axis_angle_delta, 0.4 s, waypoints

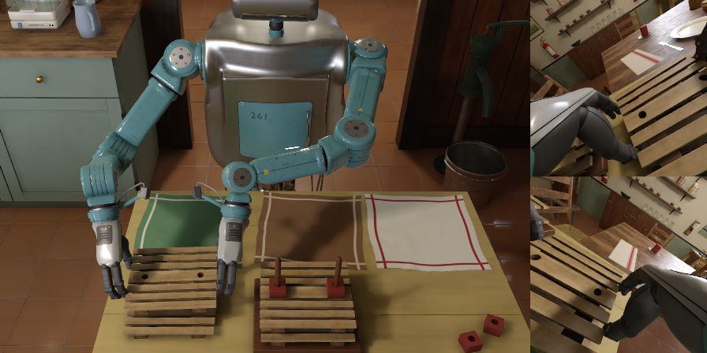R 613 -326 870, 0 20 -98, 100 -3 0, 65, tips 10 9 124, 18 88 125, 4 88 125. L 604 -122 868, 2 -20 -98, -99 -13 0, 67, tips 15 -6 125, 21 -88 126, 4 -88 125. Base. Camera 1398 -28 1779, -78 0 -62, 0 100 0

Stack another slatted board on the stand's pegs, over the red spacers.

right position: -2.3 1.6 0.6; rotation: 0.75 -0.19 0.63 1.1; gripper: 6.7; thumb: 0.6 -0.3 0.0; index: 0.3 -0.1 0.0; middle: 0.0 0.0 0.0
left position: -2.3 0.3 0.9; rotation: -0.59 -0.19 -0.78 0.7; gripper: 6.8; thumb: 0.2 -0.3 0.0; index: 0.0 -0.1 0.0; middle: 0.0 0.0 0.0
base: 0.0 0.0 0.0
